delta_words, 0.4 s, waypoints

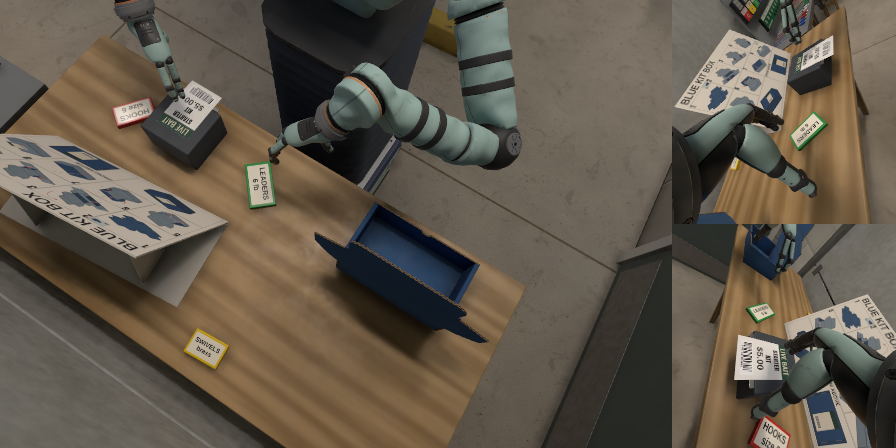R -287 736 531, 0 100 0, 35 0 -93, 81, tips 13 -11 103, 18 89 104, 4 90 106. L -34 735 369, 0 100 0, 99 0 16, 81, tips 12 11 103, 18 -89 104, 3 -89 105. Base. Camera 1732, 4 95 30, 100 -4 0

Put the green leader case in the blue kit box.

R right 1 near 1 tipaway 0t500500500i500500500m500500500 L right 1 near 1 tipaway 0t500500500i500500500m500500500 B500439500
